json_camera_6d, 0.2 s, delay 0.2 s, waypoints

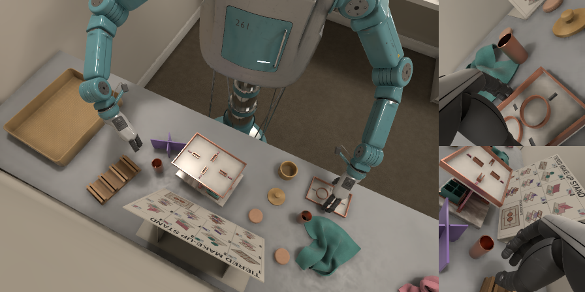R -302 -13 942, -5 44 89, 63 71 -31, 19, tips 15 30 125, 24 64 125, 6 64 126. L 429 191 1035, -5 44 90, 46 -78 42, 96, tips 16 12 123, 24 -106 124, 7 -106 126. Base. Camera 1009, 6 -44 -90
{"right": {"position": [-0.302, -0.013, 0.942], "rotation": [0.776, -0.545, 0.318, 0.628, 0.712, -0.314], "gripper": 0.019, "thumb": [0.015, 0.030, 0.125], "index": [0.024, 0.064, 0.125], "middle": [0.006, 0.064, 0.126]}, "left": {"position": [0.429, 0.191, 1.035], "rotation": [-0.885, -0.436, 0.161, 0.462, -0.784, 0.415], "gripper": 0.096, "thumb": [0.016, 0.012, 0.123], "index": [0.024, -0.106, 0.124], "middle": [0.007, -0.106, 0.126]}, "base": [0.000, 0.000, 0.000]}

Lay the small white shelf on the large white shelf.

{"right": {"position": [-0.302, -0.013, 0.942], "rotation": [0.772, -0.548, 0.321, 0.632, 0.710, -0.311], "gripper": 0.020, "thumb": [0.015, 0.030, 0.125], "index": [0.024, 0.064, 0.126], "middle": [0.006, 0.064, 0.126]}, "left": {"position": [0.429, 0.193, 1.039], "rotation": [-0.885, -0.440, 0.154, 0.462, -0.785, 0.412], "gripper": 0.096, "thumb": [0.016, 0.012, 0.123], "index": [0.023, -0.106, 0.124], "middle": [0.007, -0.106, 0.125]}, "base": [0.000, 0.000, 0.001]}
